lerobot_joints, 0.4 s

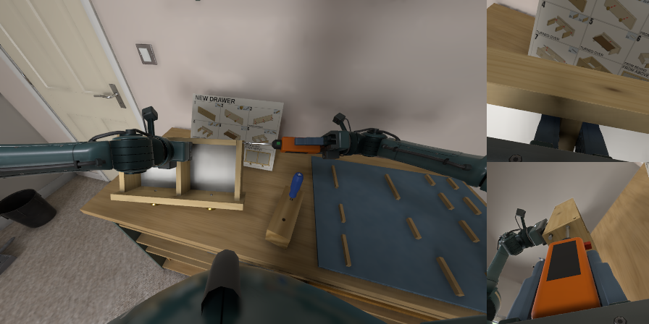R joints 77 65 -94 88 2 58 -60, 498 -199 261, 15 99 -4, 66 -13 -74, 42. L joints 98 49 -106 124 33 -62 85, 532 137 239, 81 -16 -57, -19 -98 1, 14. Torso joints 464. Base. Head -5 42. Camera 114 -7 549, 74 -7 -67, -9 -100 0
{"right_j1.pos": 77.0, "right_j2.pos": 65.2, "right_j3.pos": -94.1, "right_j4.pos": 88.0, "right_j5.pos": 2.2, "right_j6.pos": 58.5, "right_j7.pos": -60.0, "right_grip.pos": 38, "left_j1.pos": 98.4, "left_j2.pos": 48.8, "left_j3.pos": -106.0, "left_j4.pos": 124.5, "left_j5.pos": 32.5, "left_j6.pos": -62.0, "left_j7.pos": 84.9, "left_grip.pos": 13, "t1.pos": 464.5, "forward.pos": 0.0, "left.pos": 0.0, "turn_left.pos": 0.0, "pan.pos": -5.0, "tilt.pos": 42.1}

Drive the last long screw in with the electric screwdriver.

{"right_j1.pos": 77.0, "right_j2.pos": 63.8, "right_j3.pos": -94.1, "right_j4.pos": 89.2, "right_j5.pos": 2.7, "right_j6.pos": 57.1, "right_j7.pos": -59.4, "right_grip.pos": 29, "left_j1.pos": 98.7, "left_j2.pos": 48.3, "left_j3.pos": -105.6, "left_j4.pos": 125.5, "left_j5.pos": 32.5, "left_j6.pos": -59.6, "left_j7.pos": 83.7, "left_grip.pos": 0, "t1.pos": 465.0, "forward.pos": 0.0, "left.pos": 0.0, "turn_left.pos": 0.0, "pan.pos": -5.2, "tilt.pos": 42.1}
